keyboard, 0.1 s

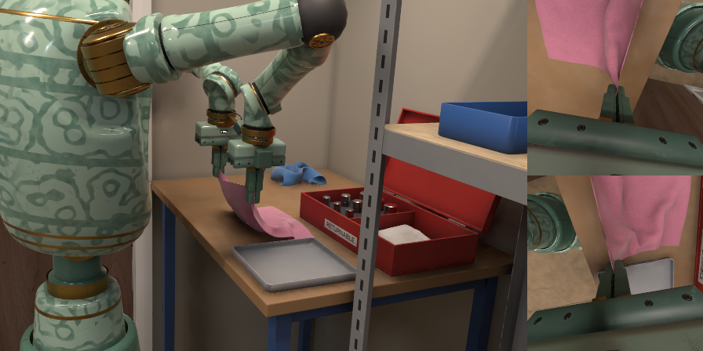R -7 343 1147, -4 100 7, 92 0 40, 2. L -95 343 1349, -3 100 8, -92 1 -40, 2. Base. Camera 449, 1 25 97, 100 -5 0

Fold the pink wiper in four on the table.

R> a3 r1 s1 L> a3 s1 x2
